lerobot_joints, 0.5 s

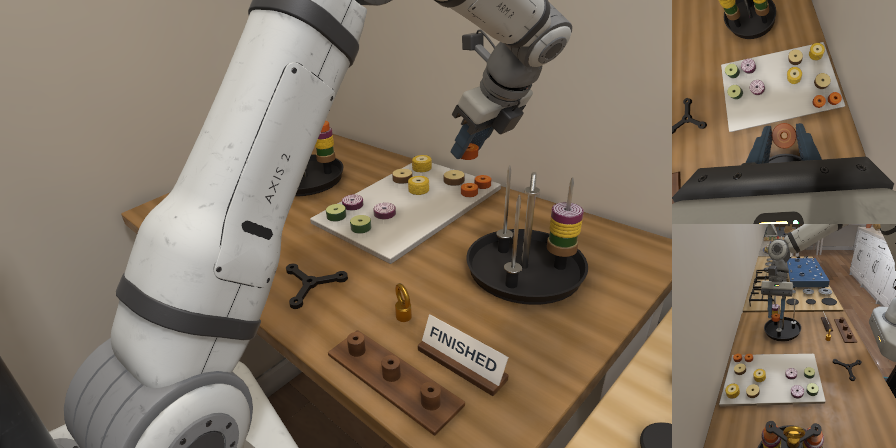R joints -15 35 84 35 59 84, 638 263 1036, -2 50 -87, 100 5 0, 33. Torso joints 500. Base. Camera 72 -319 1393, 39 76 -52, 85 -52 -11
{"j1.pos": -14.6, "j2.pos": 35.0, "j3.pos": 84.1, "j4.pos": 34.7, "j5.pos": 59.2, "j6.pos": 83.9, "grip.pos": 30, "t1.pos": 499.8, "forward.pos": 0.0, "left.pos": 0.0, "turn_left.pos": 0.0}

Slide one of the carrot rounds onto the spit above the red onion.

{"j1.pos": -3.7, "j2.pos": 42.5, "j3.pos": 64.2, "j4.pos": 26.1, "j5.pos": 88.3, "j6.pos": 58.9, "grip.pos": 27, "t1.pos": 499.8, "forward.pos": 0.1, "left.pos": 0.0, "turn_left.pos": 0.0}
